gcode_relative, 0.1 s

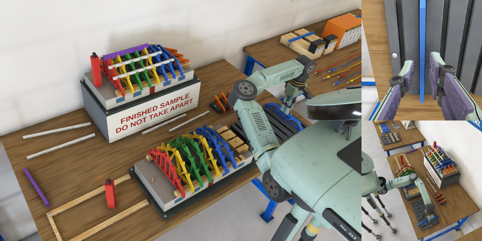R 558 -457 87, 0 0 -100, 0 100 0, 24. Base. Camera -60 701 1062, 57 -46 -68, -58 -81 7

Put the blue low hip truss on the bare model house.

G91 G1 X-0.2 Y0.0 Z-7.0
